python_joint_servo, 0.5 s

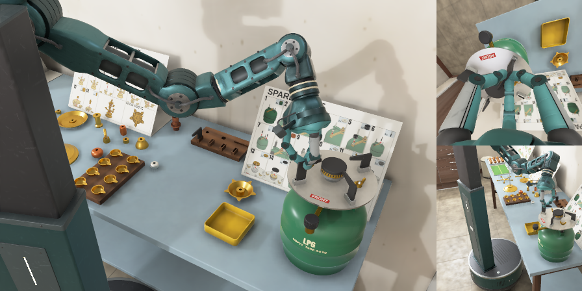R joints 82 54 67 -42 -98 -120, 75 -585 324, -6 -10 -99, 91 41 -9, 2, tips 0 -13 153, 7 4 151, -7 4 150. Torso joints 743. Base. Camera -685 -510 928, 79 13 -61, 16 -99 0
arm.servo_j([1.436, 0.939, 1.168, -0.739, -1.718, -2.097])
arm.gripper.move(0.002)
arm.move_thumb(0.000, -0.013, 0.153)
arm.move_index(0.007, 0.004, 0.151)
arm.move_middle(-0.007, 0.004, 0.150)
torso.move(0.743)
base.move(0.000, 0.000, 0.000)

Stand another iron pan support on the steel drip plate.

arm.servo_j([1.424, 0.931, 1.184, -0.745, -1.738, -2.099])
arm.gripper.move(0.000)
arm.move_thumb(0.000, 0.000, 0.147)
arm.move_index(-0.003, -0.002, 0.145)
arm.move_middle(0.003, -0.002, 0.145)
